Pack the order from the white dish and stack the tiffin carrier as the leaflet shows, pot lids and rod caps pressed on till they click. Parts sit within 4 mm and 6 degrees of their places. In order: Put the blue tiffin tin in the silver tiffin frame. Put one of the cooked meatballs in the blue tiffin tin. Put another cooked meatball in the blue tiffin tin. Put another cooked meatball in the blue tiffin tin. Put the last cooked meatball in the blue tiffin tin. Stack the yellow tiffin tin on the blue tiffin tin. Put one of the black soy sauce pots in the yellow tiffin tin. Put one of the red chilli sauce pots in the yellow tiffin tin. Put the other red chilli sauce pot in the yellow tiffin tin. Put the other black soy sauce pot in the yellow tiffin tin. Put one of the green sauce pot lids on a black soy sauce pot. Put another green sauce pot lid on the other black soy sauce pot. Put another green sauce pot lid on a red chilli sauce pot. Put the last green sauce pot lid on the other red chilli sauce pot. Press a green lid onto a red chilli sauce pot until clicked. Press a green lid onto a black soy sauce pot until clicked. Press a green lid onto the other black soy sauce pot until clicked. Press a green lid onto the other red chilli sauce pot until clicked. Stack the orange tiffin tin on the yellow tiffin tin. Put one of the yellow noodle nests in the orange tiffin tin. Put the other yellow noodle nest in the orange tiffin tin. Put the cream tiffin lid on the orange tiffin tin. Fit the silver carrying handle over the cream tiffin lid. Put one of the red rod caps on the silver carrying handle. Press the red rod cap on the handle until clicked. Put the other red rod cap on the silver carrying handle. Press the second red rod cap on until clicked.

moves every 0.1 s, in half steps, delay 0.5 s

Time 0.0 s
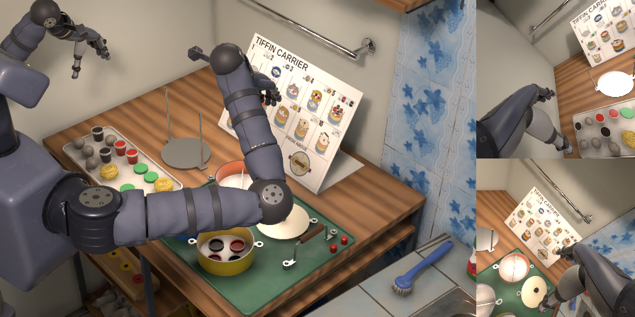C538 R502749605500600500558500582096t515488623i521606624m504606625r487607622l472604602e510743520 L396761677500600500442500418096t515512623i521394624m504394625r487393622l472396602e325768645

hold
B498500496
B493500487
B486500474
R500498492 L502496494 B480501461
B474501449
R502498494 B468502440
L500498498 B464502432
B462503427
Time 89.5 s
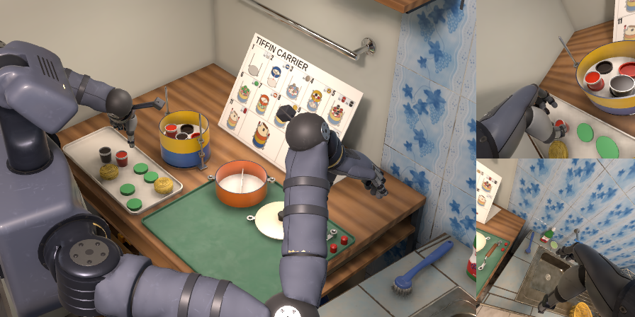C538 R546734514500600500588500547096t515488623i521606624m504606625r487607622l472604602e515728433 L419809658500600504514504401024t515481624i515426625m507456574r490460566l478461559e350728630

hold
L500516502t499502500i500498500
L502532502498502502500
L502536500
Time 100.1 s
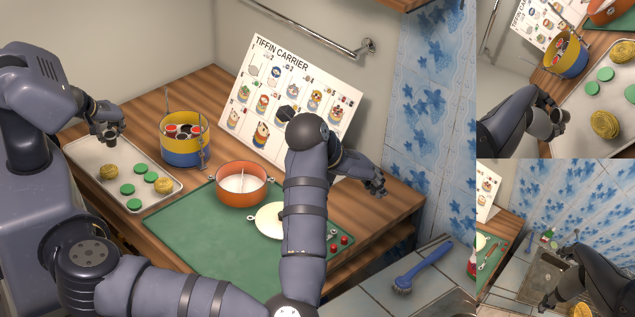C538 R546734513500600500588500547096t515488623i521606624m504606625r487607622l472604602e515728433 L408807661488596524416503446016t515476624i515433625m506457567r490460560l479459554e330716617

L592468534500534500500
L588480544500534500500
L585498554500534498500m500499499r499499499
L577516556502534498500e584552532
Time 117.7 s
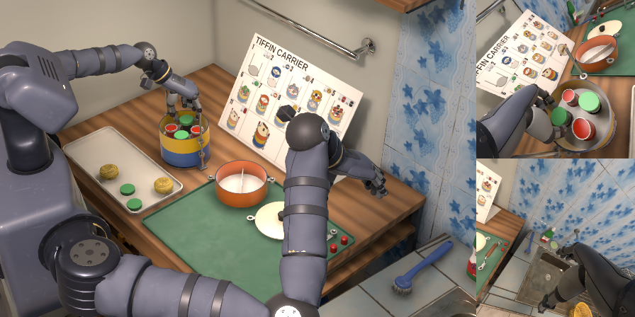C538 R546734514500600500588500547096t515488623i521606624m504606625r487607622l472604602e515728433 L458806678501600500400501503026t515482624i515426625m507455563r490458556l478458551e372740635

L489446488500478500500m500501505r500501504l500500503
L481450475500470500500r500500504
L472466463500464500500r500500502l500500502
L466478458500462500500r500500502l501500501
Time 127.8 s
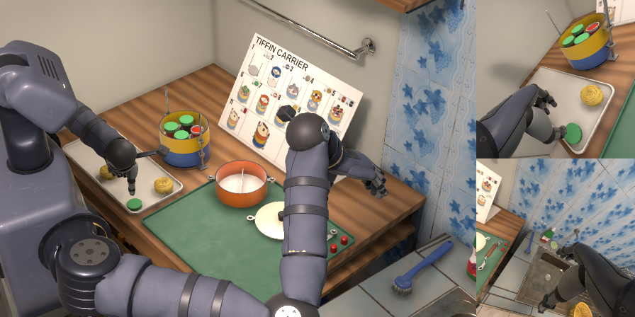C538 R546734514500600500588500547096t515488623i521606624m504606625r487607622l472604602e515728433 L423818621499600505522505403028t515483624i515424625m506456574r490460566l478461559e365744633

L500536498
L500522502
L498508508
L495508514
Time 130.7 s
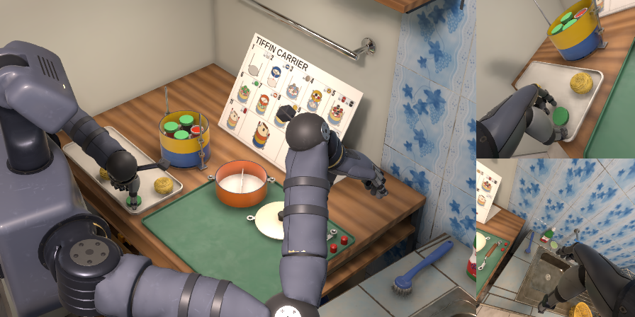C538 R546734514500600500588500547096t515488623i521606624m504606625r487607622l472604602e515728433 L425827617500600501518501402032t515486624i515421625m506456574r490460566l478461559e368748633

Lt500495500i500505500
hold
Lt500495500i500506500
Li500506500
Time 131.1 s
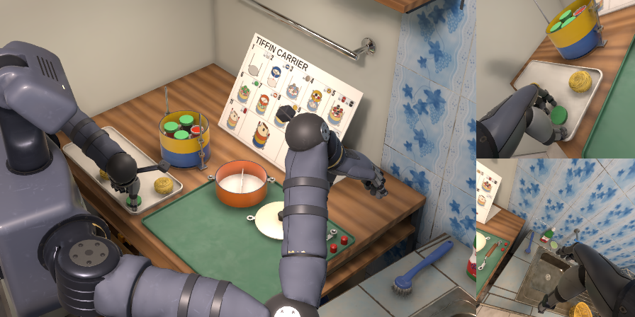C538 R546734513500600500588500547096t515488623i521606624m504606625r487607622l472604602e515728433 L425828617500600501518501402032t515485624i515421625m506456574r490460566l478461559e368748633

Lt500496500i500506500
Lt500495500i500506500
Li501507500
Lt500498500i501504499
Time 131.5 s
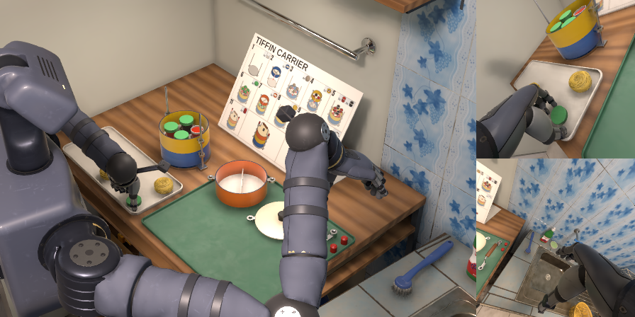C538 R546734513500600500588500547096t515488623i521606624m504606625r487607622l472604602e515728433 L425828617500600501518501402028t515484624i514424625m506456574r490460566l478461559e368748633

Lt501494499i502508498m500500499r500500499l501499499
Lt501489498i502512497m500500497r500500497l501500497
Lt501488498i501512497l501500497
L500500500m500500497r500500497l501500497
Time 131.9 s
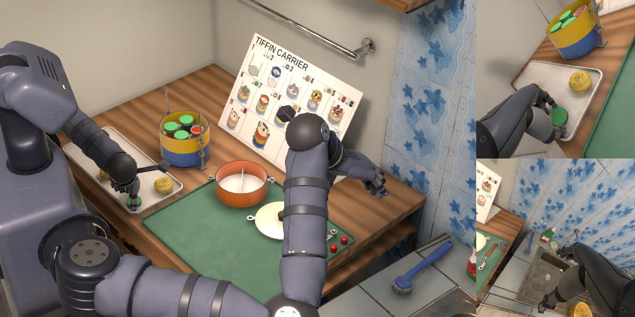C538 R546734513500600500588500547096t515488623i521606624m504606625r487607622l472604602e515728433 L425828617500600501518501402024t515482625i514428626m506457574r490460566l478461559e368748633

L500476500m500500497r500500497
L502448506502502500500t501488498m500500497r500500497l500500498
L513432527502506500500
L526432549500512500500m500500497r500499497l500499498
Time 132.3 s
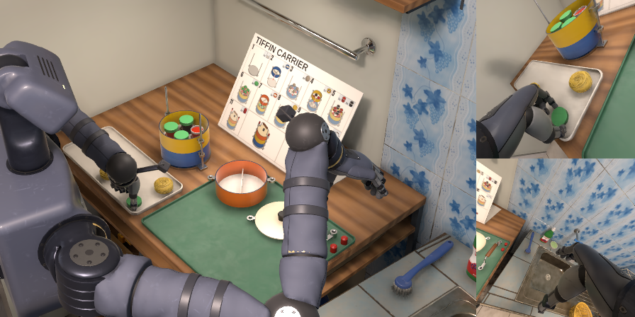C538 R546734513500600500588500547096t515488623i521606624m504606625r487607622l472604602e515728433 L425828617500600501518501402022t515481624i515430625m507456573r490460565l479461558e368748633

L537438564500514500500
L542444574500514500500m500500497r500499498l500499498
L542446576500514500500
L542448576500516500500m500499498r500499498l500499499
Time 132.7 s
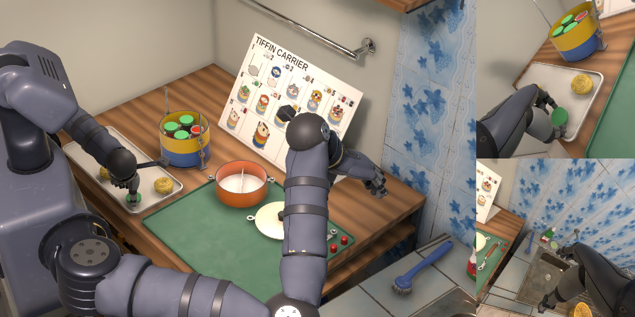C538 R546734514500600500588500547096t515488623i521606624m504606625r487607622l472604602e515728433 L425823617500600501518501402022t515481624i515430625m507456569r490460561l479461555e367746633

L546452576500516500500
L552456576502514500500
L558464575502514500500m500499499r499499499l500499499
L564474573500516500500e536498508
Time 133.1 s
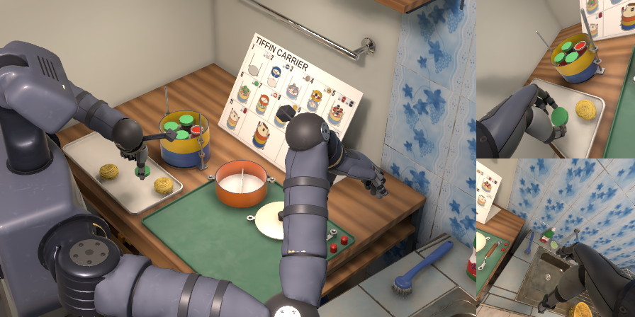C538 R546734514500600500588500547096t515488623i521606624m504606625r487607622l472604602e515728433 L432809630500600501508501400022t515481624i515430625m507456565r490459558l479460552e363738634

L571484569500516500500
L575496563502514498500
L569514555502512498500
L558532545502512500500
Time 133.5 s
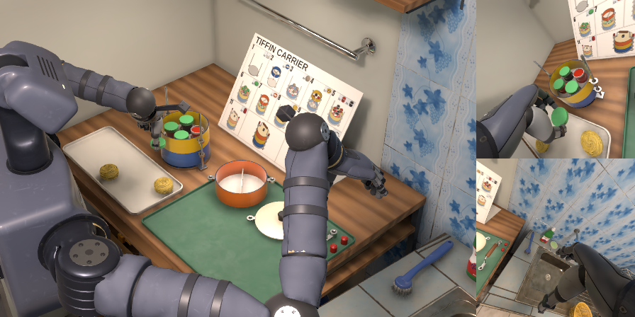C538 R546734513500600500588500547096t515488623i521606624m504606625r487607622l472604602e515728433 L442799646500600501497501400023t515481624i515430625m507455564r490458556l478459551e363735634

L537544528502510500500
L515546511502506500500
L502530502
hold
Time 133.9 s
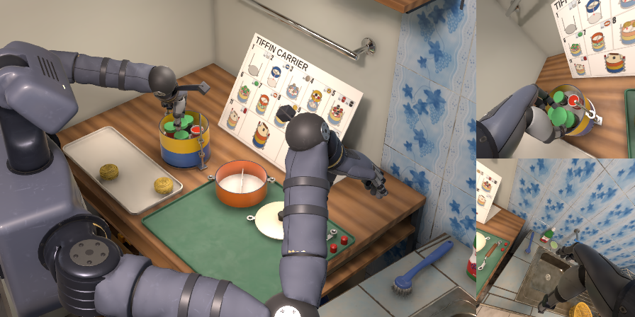C538 R546734514500600500588500547096t515488623i521606624m504606625r487607622l472604602e515728433 L457795661500600501486501401023t515481624i515430625m507455563r490458556l478458551e373736636

hold
hold
L498500500500500498500
L498502500
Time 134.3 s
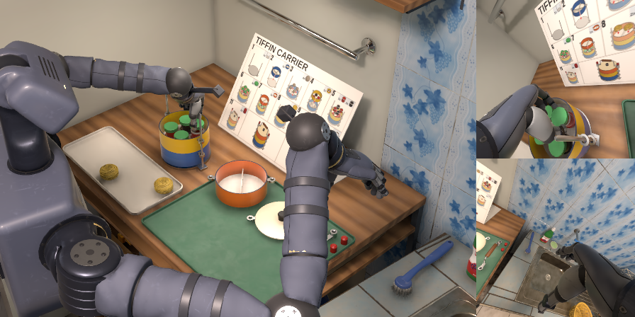C538 R546734514500600500588500547096t515488623i521606624m504606625r487607622l472604602e515728433 L466803668499600501479501402023t515481624i515430625m507455563r490458556l478458551e380740636

L498506500
L500510500
L500508500
hold
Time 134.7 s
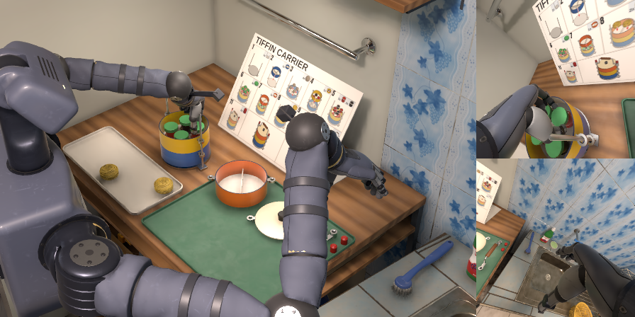C538 R546734514500600500588500547096t515488623i521606624m504606625r487607622l472604602e515728433 L466804668500600502479502402023t515481624i515430625m507455563r490458556l478458551e381741636

hold
hold
Lt500494499i501506499
Lt501500500i500501500
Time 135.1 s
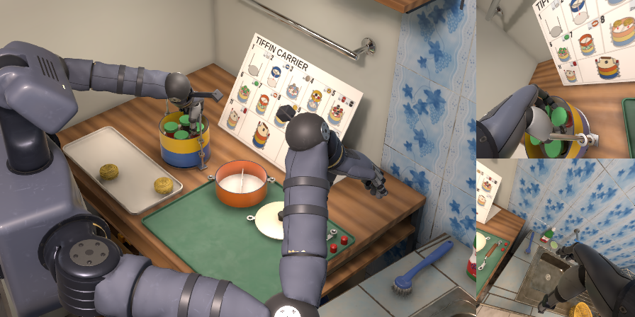C538 R546734514500600500588500547096t515488623i521606624m504606625r487607622l472604602e515728433 L465805668501600502479502402023t515481624i515430625m507455563r490458556l478458551e380741636

Lt500502500i500499500
Lt500502500i500497500
Lt500502500i500497500
hold
Lt499500500i500498500m500501504r500500503l500502503
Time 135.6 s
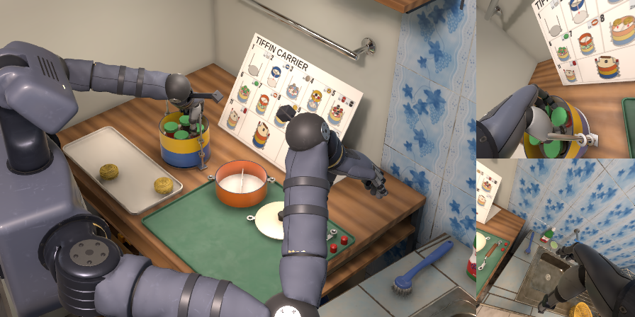C538 R546734514500600500588500547096t515488623i521606624m504606625r487607622l472604602e515728433 L465806668500600502479502402024t515481624i515430625m507455563r490458556l478458551e380741636

Li500498500m500502507r500501503l500501503
L500496500t500499500m500502507r500502507l501502506
L500488500m500500506r500500504l501500504
L500482500m500500504r500500503
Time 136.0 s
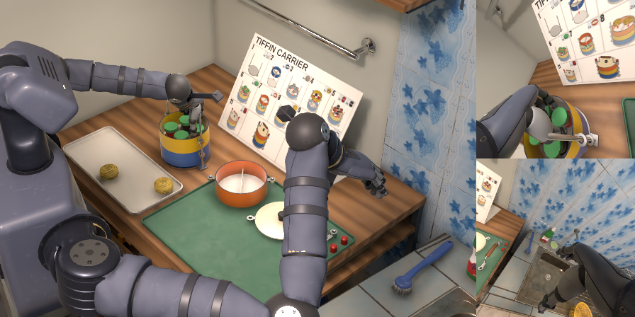C538 R546734514500600500588500547096t515488623i521606624m504606625r487607622l472604602e515728433 L465806668500600502479502402028t515484624i514426625m507455563r490458556l478458551e380741636

L500480500m500500503r500500502l500500502
L500484500
Lr500500502
Lr500500502l501500501
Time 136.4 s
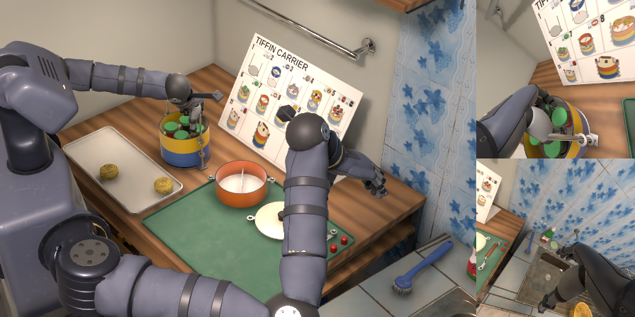C538 R546734514500600500588500547096t515488623i521606624m504606625r487607622l472604602e515728433 L465805668500600502479502402027t515483624i514424625m507457570r490459561l478460556e380741636

hold
Lr500501501l501501501
L500502498498500500500t500491500i501508500
L500504496t500488500i501512500
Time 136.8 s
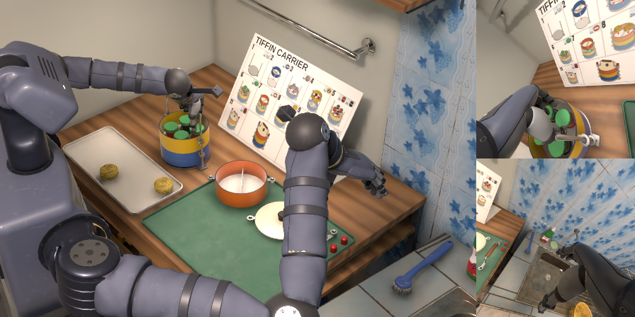C538 R546734513500600500588500547096t515488623i521606624m504606625r487607622l472604602e515728433 L465802668501600502479502402027t515483624i514424625m507457574r490459564l478460558e380740636

L500504494498500500500t500488500i501512500
Lt500499500i500502500
Lt500494498i500506498m500500499r500500499l500500499
Lt500496500i500503500m500500501r500499500l500499500
Lt500497500l500500501
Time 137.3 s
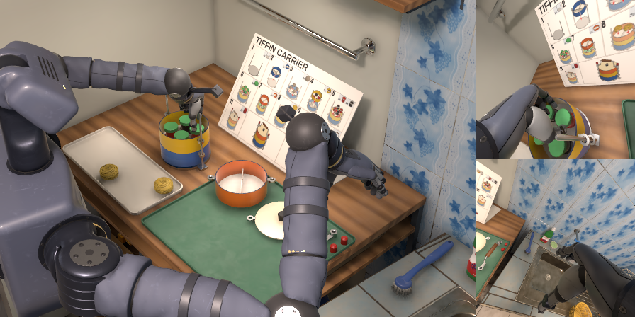C538 R546734514500600500588500547096t515488623i521606624m504606625r487607622l472604602e515728433 L465802668500600501479501402020t515478625i515429625m507457574r490460566l479461560e380740636

Lt500501501i500499501r500500501l500500501
Lt500497499i500504499m500500499r500500499l500500499
L500500500t500499500i500502500m499500500r500501500l500500499
L502504502t500495499i501506499m500500498r500500499
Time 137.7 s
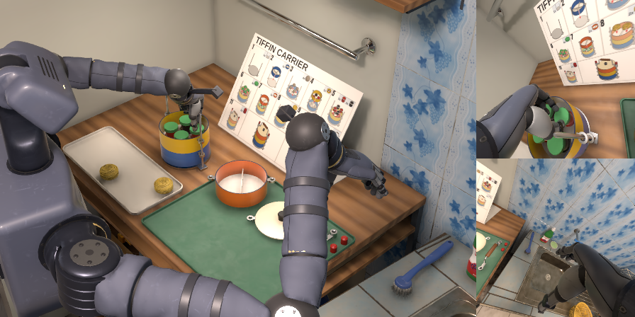C538 R546734514500600500588500547096t515488623i521606624m504606625r487607622l472604602e515728433 L465803667500600500479500402007t515469624i516438624m507457573r490460566l479461559e380740636

L502508502t500502500i500499500m500499500r500500501l500500501
L500510500t500501500m500500501
L500512500i499496501
L500514500
L498518500t500499500i499500500m500500499r500500499l501500499
L498524500500500502500t501495499i501505499m500500497r500500497l501500498
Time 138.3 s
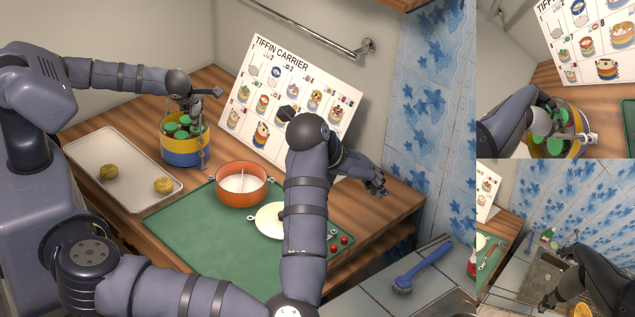C538 R546734514500600500588500547096t515488623i521606624m504606625r487607622l472604602e515728433 L465803667500600500479500402000t515465624i516443625m506457573r490460566l478461559e380741636

L498528500t501494498i501506498l501500497e504500500
L500502504500500500500t501494499i501505499m500500497r500500497
L500502502498500502500t500496499i500503499m500500497r500500497l501500497
Lm500500497r500500497
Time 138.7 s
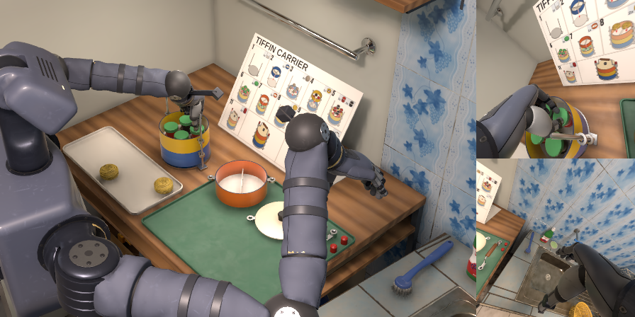C538 R546734513500600500588500547096t515488623i521606624m504606625r487607622l472604602e515728433 L466804667501600501479501402001t515466623i516442625m506457575r490460567l478461560e380741636

Lt500499500m500500497r500500497l500500498
Li500499500m500500497r500499497l500499498
Lm500500497
L498500500t500501501i500498501l500499499
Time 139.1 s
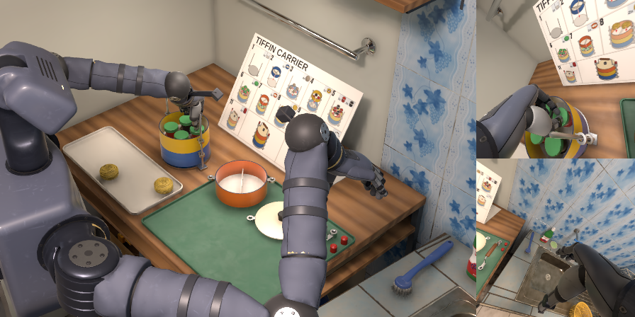C538 R546734513500600500588500547096t515488623i521606624m504606625r487607622l472604602e515728433 L466804668501600501479501402000t516461622i517447624m506457571r490460563l479461557e380740636

L498494500t500503501i500497501r500499500
L496488500t499504501i499497501m500500501r500499501l500500501
L487488517500508500500t500506501i499494501m500500508r500501507l501502506
L472496537500520500500t500505501
